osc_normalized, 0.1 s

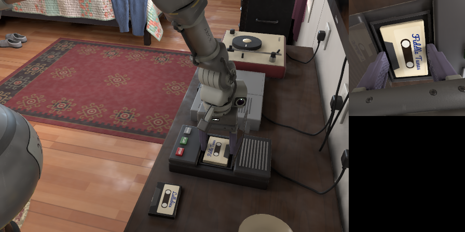R 585 -93 58, 6 -6 -100, -70 71 -8, 66. Camera 169 -595 645, 39 70 -60, 87 -50 -1

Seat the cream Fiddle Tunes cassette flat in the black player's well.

[-0.004, 0.003, 0.047, 0.000, 0.000, 0.000, -0.41]
